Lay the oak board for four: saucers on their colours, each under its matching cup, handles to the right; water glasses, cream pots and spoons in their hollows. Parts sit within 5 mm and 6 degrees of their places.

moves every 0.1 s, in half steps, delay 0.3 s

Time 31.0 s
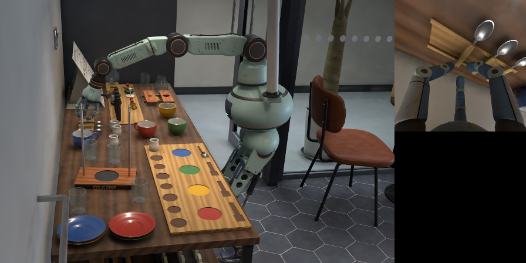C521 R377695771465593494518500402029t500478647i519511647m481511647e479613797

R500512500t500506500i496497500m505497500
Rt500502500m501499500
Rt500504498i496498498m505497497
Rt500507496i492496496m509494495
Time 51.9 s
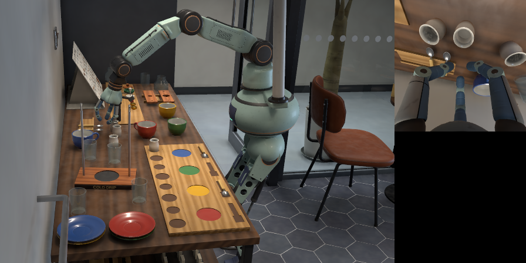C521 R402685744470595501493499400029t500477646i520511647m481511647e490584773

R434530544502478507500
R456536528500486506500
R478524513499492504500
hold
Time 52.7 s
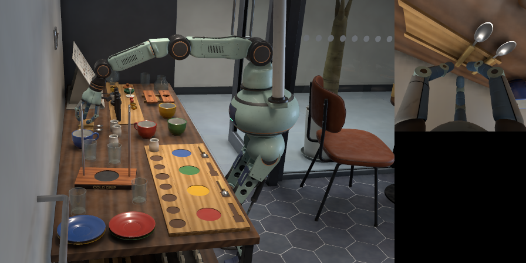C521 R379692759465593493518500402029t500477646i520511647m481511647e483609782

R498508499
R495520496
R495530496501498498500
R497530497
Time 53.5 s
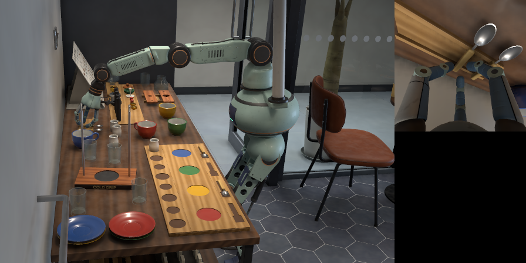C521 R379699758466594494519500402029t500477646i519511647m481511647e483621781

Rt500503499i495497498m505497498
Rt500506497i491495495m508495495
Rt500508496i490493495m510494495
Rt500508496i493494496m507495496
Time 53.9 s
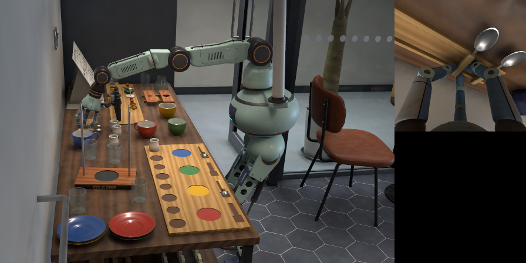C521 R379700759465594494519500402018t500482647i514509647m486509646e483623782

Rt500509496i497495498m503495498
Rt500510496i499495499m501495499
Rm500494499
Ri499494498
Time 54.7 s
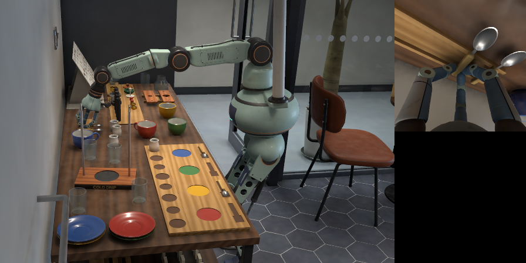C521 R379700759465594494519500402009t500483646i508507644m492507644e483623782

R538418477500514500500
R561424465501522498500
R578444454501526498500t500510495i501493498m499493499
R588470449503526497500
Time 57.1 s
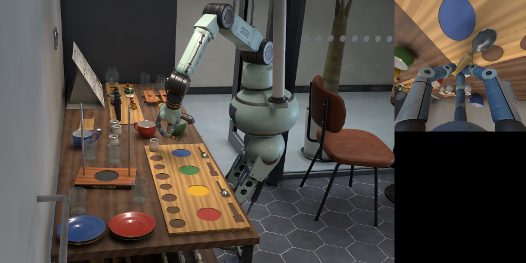C521 R482682698483593532420506441010t500483647i509506644m491506644e527568735

R592512447503528500500
R586522447501528498500
R584536450501528498500
R568548460501522498500i501494500m499494499
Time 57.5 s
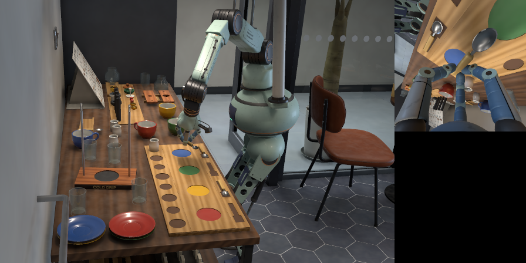C521 R503684686491593536409506460010t500483647i509506644m491506644e535574726

R543556474501516498500
R520546488500510500500
R507522495
Ri499494498
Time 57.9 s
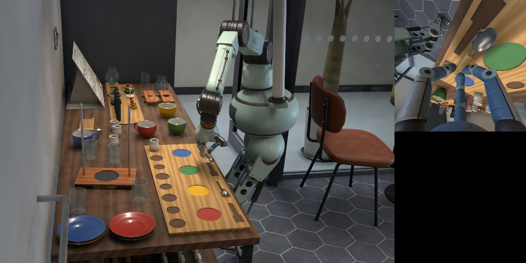C521 R519692676498592539403507478010t500483647i509506645m491506644e541585719

R499500502
hold
R500502500503500500500
R500506497510500501500
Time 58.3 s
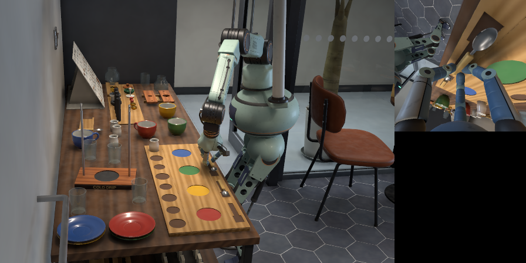C521 R521697675499592539402507481010t500483646i510506646m491506645e541587718

R500508497512500502500
R500506497
hold
R499502502
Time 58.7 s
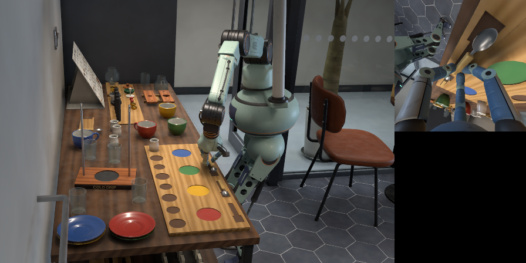C521 R521697675499590543402508481010t500483646i510506646m491506645e542592716

hold
hold
hold
Rt500505498i500497499m499497500
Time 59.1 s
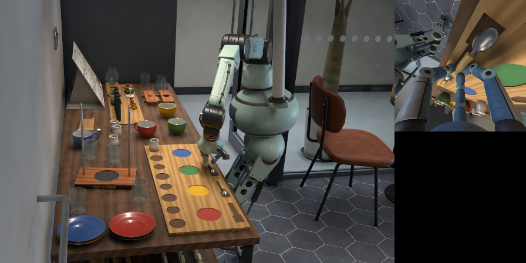C521 R521698675498590544402508481010t500483646i510506646m491506645e542593716

Rt500500501i499500500m501500500
Rt500498500i502501500m498501500
Rt500496499i504502500m496502500
Rt500495499i509504500m492504501
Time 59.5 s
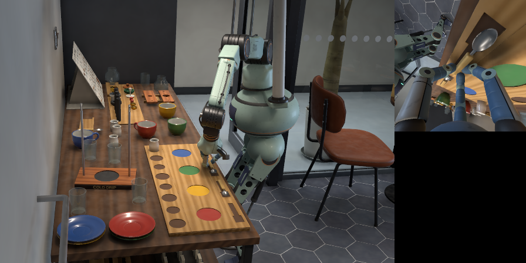C521 R521698675498590544402508481011t500482647i510506646m491506645e542593716

Rm492504502
Rt500499500i507503501
Ri506503502m496501501
Ri506503502m498501500
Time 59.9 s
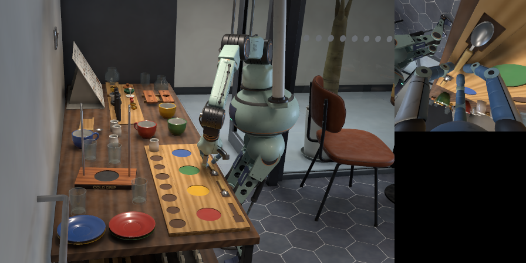C521 R521698675498590544402508481023t500477646i515509645m485510646e542593716

Ri507503502
Ri507504503
Ri508504503
hold
R499486502i509504503
R493460505i509504503
R476438519497500500500t500488500i514508500m489506500
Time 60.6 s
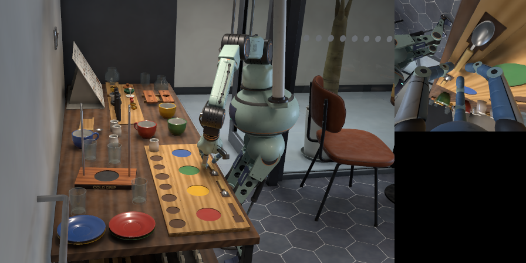C521 R521698675498590544402508481027t500477646i517510645m481511646e542593716

R452432538494500498500t500487500i508505499m488507500
R434442554491498498500i505503499
R423462563490498499500i500501499
R416480568490500499500
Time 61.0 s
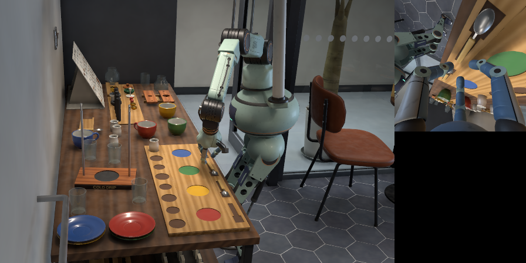C521 R517688678498590543402507481043t500471646i529516647m477514646e539581721

R415492567490500499500
R415498567492500501500
R415500570492500501500
R415500570490500499500
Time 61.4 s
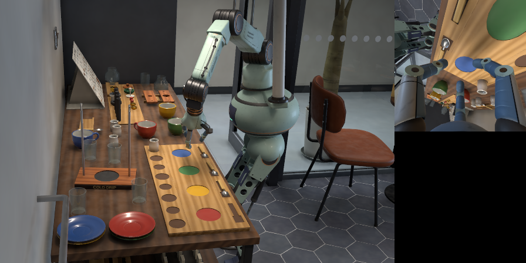C521 R500681692499594535402507480055t500465646i531518646m469518646e529569733

R414500568490500499500
R414500568490500499500
R415500567490498499500
R415502570492498501500
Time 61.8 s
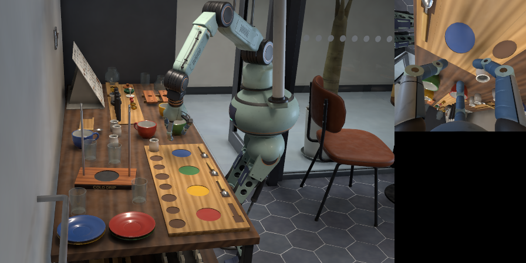C521 R481681707500596528402506479055t500465646i530518646m469518646e519564744

R414502571492500501500
R415500570489500501500
R415500570489500501500
R415500567490500499500
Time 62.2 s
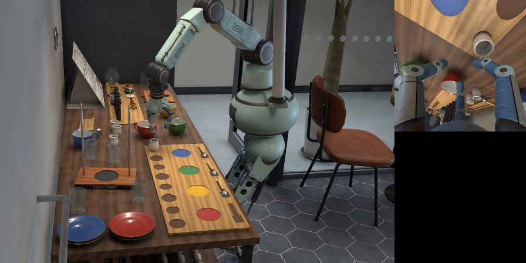C521 R462681722500598521403505478055t500465646i530518646m469518646e510564755

R416502568490500499500
R414502568492500501500
R414504568492498501500
R415506570489498501500
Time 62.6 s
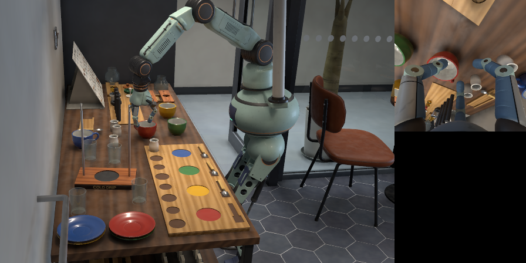C521 R443682737501599512403504478055t500465646i530518646m469518646e501568766

R415512570489500501500
R426522560492500501500
R444532544494500500500
R468528525496500502500
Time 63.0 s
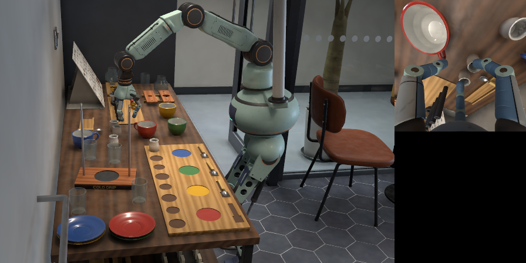C521 R424682752501600504403502477055t500465646i530518646m469518646e492577776

R487514510
hold
hold
R501500498
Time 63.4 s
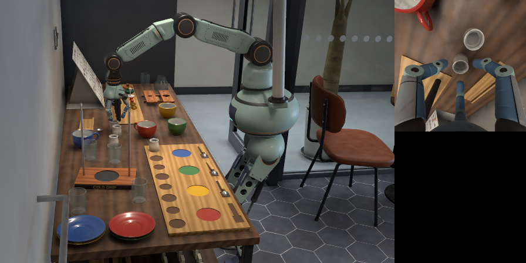C521 R413688761501600500403501477055t500465646i530518646m469518646e487586780

hold
R500508500
R499526502500502500500
R496538502
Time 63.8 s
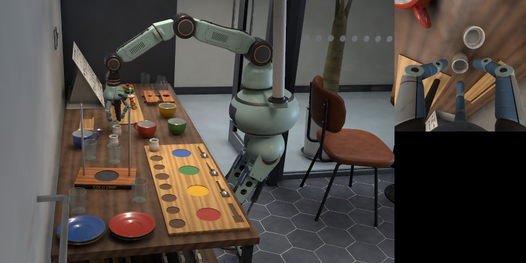C521 R413688761500600500403500477055t500465646i530518646m469518646e487585780

R497540500
R500532500t500511500i491494500m510494500
R503520500
R500510500t500512500i490494500m510494500
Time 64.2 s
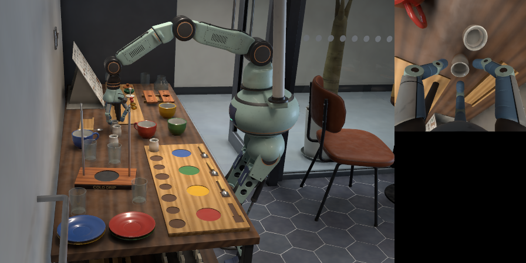C521 R413694761501600500402501478055t500465646i530518646m469518646e486591780

Rt500502500i498499500m501499500
Rt500505498i494497497m506497497
Rt500510495i488493494m512493494
Rt500513494i484491492m515491492
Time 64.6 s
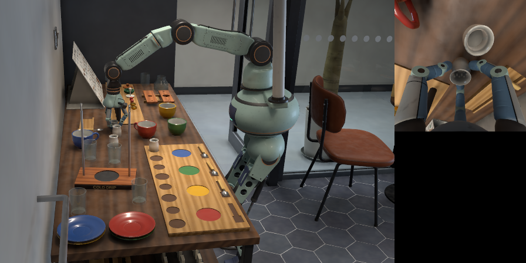C521 R413698761500600500403500478037t500474647i523514647m477513647e486592780

Rt500512495i485491493m514492493
Rm514492494
R501486498
R504460495
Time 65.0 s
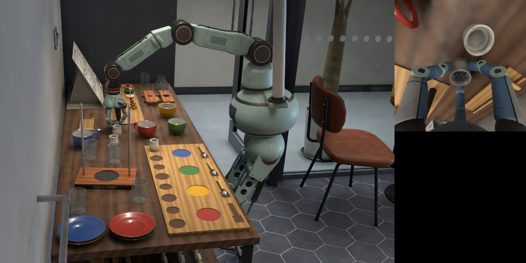C521 R413698761500600500403500478034t500475646i522513646m479513645e486592780

R510434485
R521422468500498500500
R533428449
R545448431500498500500i487490494m512494495
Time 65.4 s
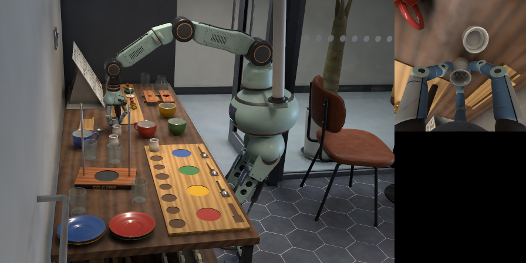C521 R414690759500600500403500478032t500476646i521513645m480512645e487586780

R551470420
R554488415500498500500
R555500413
R555506416500498500500
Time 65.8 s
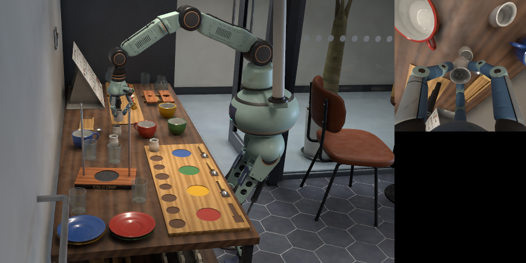C521 R423678746500600500403500476032t500476646i522513646m480512645e494574773

R554506415
R555506413500498500500
R556508411500496500500
R554510415
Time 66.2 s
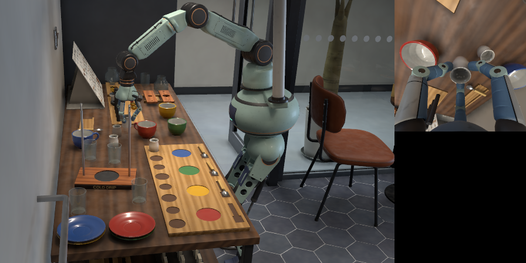C521 R435679726499600500403499475032t500476646i522513646m481512645e500571763

R554508415i487490493m510493495
R555508416500498500500
R557508414
R555508413498498499500
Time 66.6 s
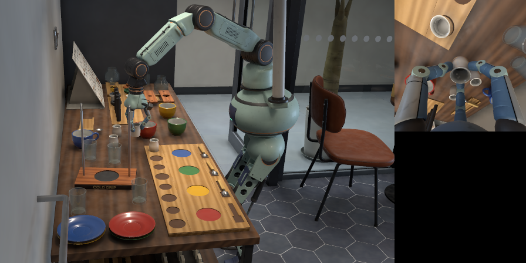C521 R447681707499600501404499473032t500476646i522512646m481512645e506572753

R555510413498496499500
R555512413
R555514416499498502500
R553518416499498502500
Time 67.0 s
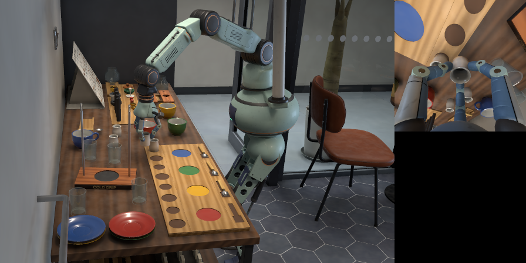C521 R460683688499600501404499471032t500476646i522512645m480511645e511577742

R545526428
R534536447500498500500
R520530470i488489493
R508514488
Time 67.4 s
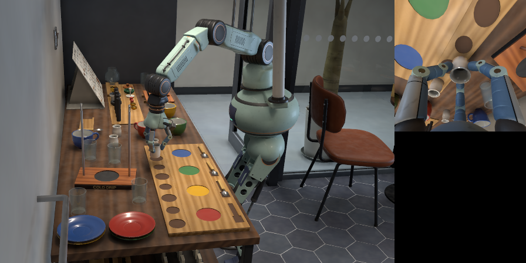C521 R471687670499600501405499470032t500476646i522512645m480511645e517586732

hold
hold
R497508503500500497500
R497514503502500494500
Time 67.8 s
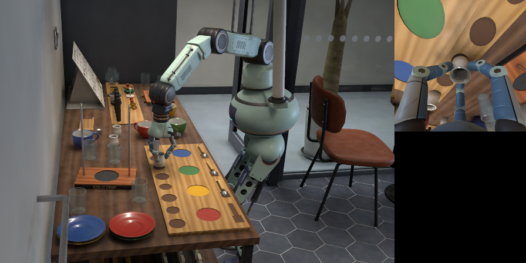C521 R474691666498600501405499469032t500476646i522512645m480511645e519590730

R497514503
R499510502
R500506500
R500504500
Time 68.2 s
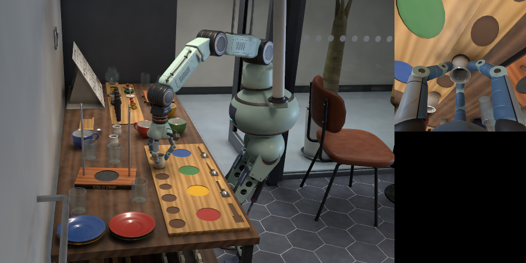C521 R473693666501600502405502469032t500476646i522512645m480511645e518593729

hold
hold
Rt500509497i491492496m507495497
Rt500503499i497497499m503498499
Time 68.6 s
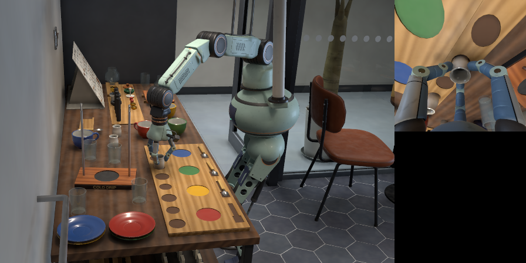C521 R473694666501600502405502469032t500475646i522512645m480511645e518594729

Rt500499500i501500500m499501500
Rt500497500i503501500m497502500
Rt500495500i504502500m496502500
Rt500493500i506504500m493504500
Ri505503501m494503501
Ri503502501
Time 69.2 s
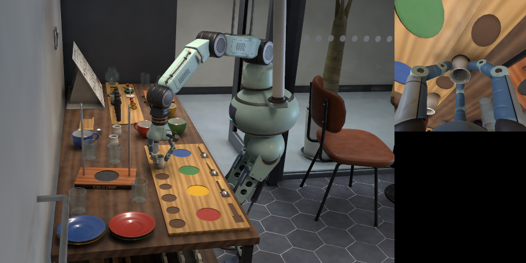C521 R473694666501600502405502469039t500472646i525513645m477513645e518594729

R500494500i501501501m498501501
R495470503500498500500
R487446510500496500500t500505500i495498500m505497500
R467438530497486503500t500511501i490495500m509495500
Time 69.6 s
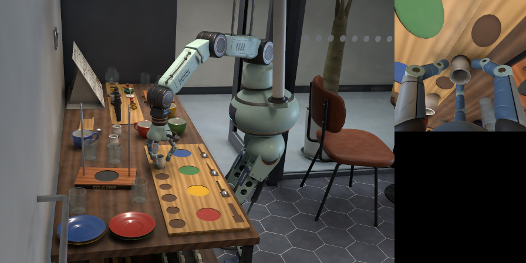C521 R473694666501600502405502469050t500467646i529516646m472516646e518594729

R445442550496474507500t500501500i498499499m502499499
R429458563497466510500t500505499i492495498m508496498
R424480569497464510500t500502500i498499500m502499500
R424496569497464510500t500508498i492495498m508496498
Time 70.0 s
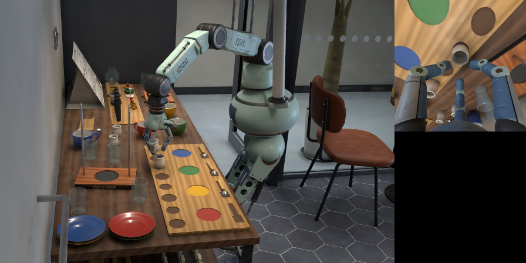C521 R466682673498600500409498459037t500474647i523514646m477513646e516583735

R421506569498466512500t500502501i499499501m501500501
R421508569500466513500t500502499i497498499m503498499
R421508569500464513500t500506498i492495497m508495497
R422508570500464513500t500501500i498499500m501499500
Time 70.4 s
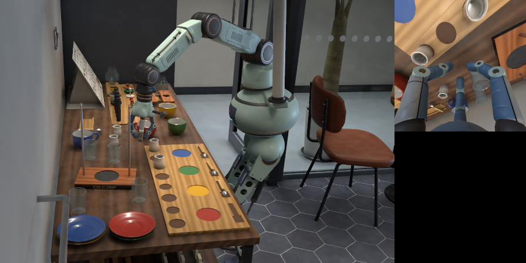C521 R449679688490599496424490436026t500478645i518510645m483510645e509577745

R422510570501466514500t500504499i495497498m504497498
R421510569501466514500t500496502i506503503m494503503
R422510568502464513500
R421508569504464514500
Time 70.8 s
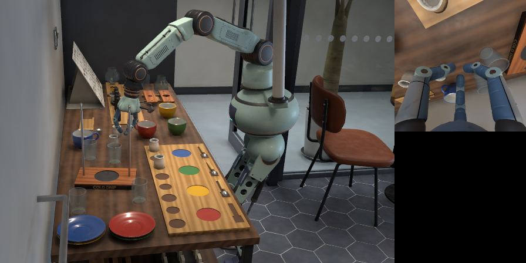C521 R431681703482598492445483418019t500481645i514508644m486508644e502577754

R422508570503466515500
R422508568503466515500i501501500
R422510570504466517500
R421510569506466518500
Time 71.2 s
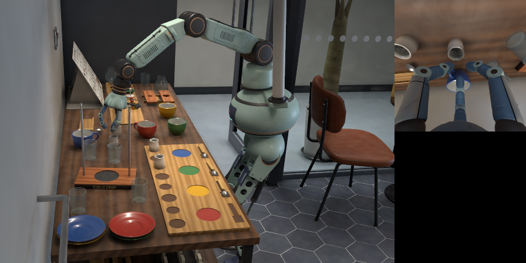C521 R413683719475596488471481406028t500477646i519511647m481511647e496581763

R421512569507466516500
R422518568507468516500
R425524567507468516500
R442532553506474515500
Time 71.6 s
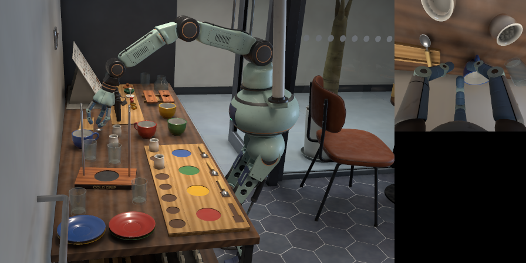C521 R395685734468593484499483401029t500477647i520511647m481511647e489589772

R460536535504482511500
R480524517502490507500
hold
R500500500
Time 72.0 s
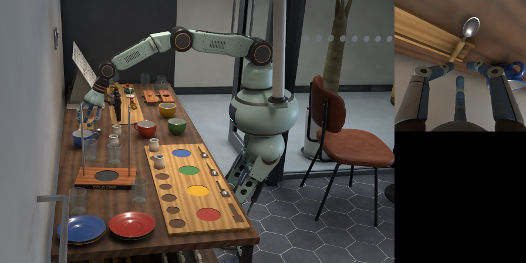C521 R382692746462590481520488403029t500477647i520511647m481511647e484603779

hold
R501502498
R500512500
R497524500
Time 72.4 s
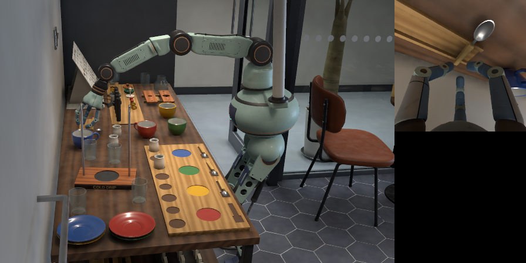C521 R381693747461590481521488403029t500477647i520511647m481511647e484604779

R499530502
R500526500t500505500i495498500m505497500
R500518500
R500512500t500505500i495497500m505497500
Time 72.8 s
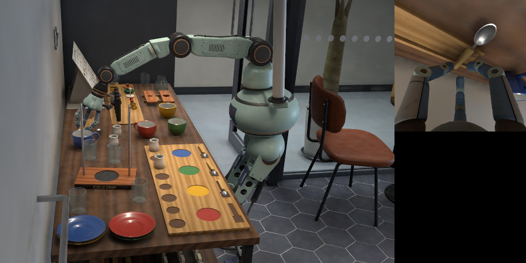C521 R381697747461590481521488403029t500477647i520511647m481511647e483608779

Ri498498500m502499500
Rt500504499i495497498m505497498
Rt500506497i492495496m509495495
Rt500508496i490494494m511493493
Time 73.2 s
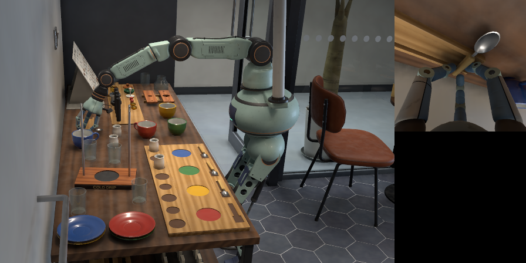C521 R381700747461590481521488403019t500482647i515509647m485509647e483610779

Rt500508496i493495496m508494495
Rt500510496m504494498
Ri498495498m501494499
hold
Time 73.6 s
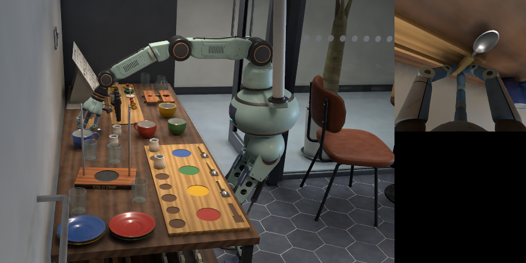C521 R381700747461590481521488403009t500483646i508507644m493507643e483610779

Rt500509496i499494499m501493499
R503498500
R513478503
R530454507
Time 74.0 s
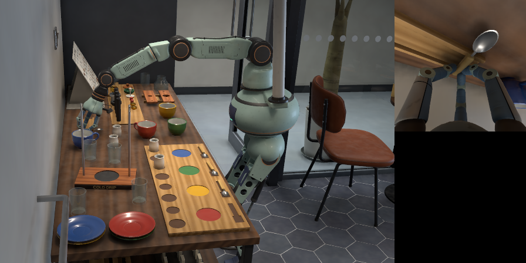C521 R381700747461590481521488403009t500484646i509507644m492507644e483610779

R557442516t500510495i499493498m500493498
R581442522
R593448526501500498500
R597454527
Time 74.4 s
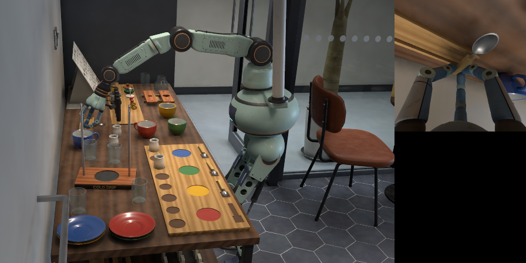C521 R388692748460590481521488403009t500483647i509507645m492506645e486592780

R597458527i500494498m499493499
R597460527
R597462527
R594462525
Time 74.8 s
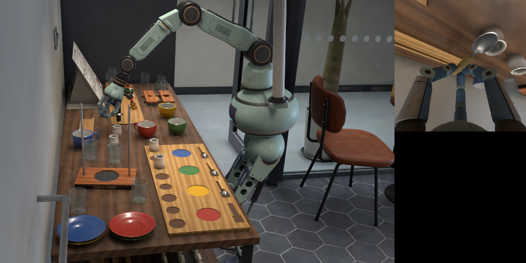C521 R409681754460590481521489403009t500483647i509506645m492506644e496566783

R583466523
R565474519
R538488511t500511495i501493499
R512498505
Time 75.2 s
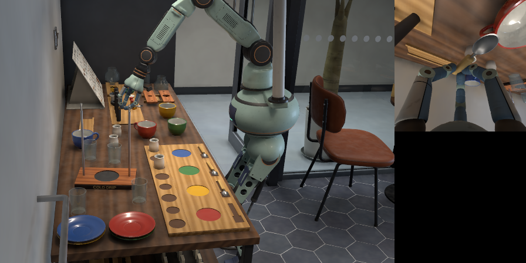C521 R429673760460590481521489403009t500483647i509506644m492506645e508550786

hold
hold
R500500500
B500501500
